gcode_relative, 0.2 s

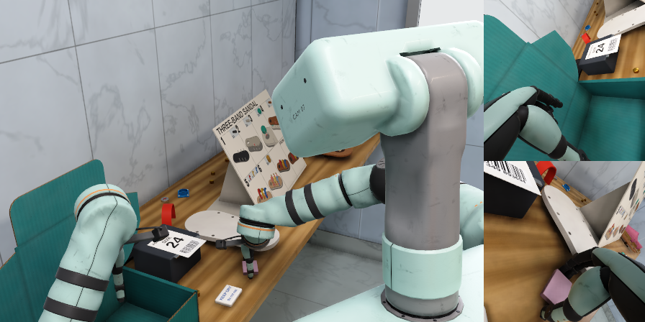R 656 -153 12, 0 0 -100, 90 -43 0, 51, tips 13 7 105, 20 71 106, 6 71 105. L 530 182 182, 0 0 -100, -100 0 0, 61, tips 13 11 103, 13 -89 104, 5 -37 63. Base. Camera -182 299 695, 81 -43 -40, -47 -88 -2

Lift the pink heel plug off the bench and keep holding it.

T1 G91 G1 X0.2 Y-0.1 Z-0.8 A0.0 B0.0 C0.0 S52.1
T2 G91 G1 X-0.4 Y0.1 Z0.1 A0.0 B0.0 C0.0 S60.5
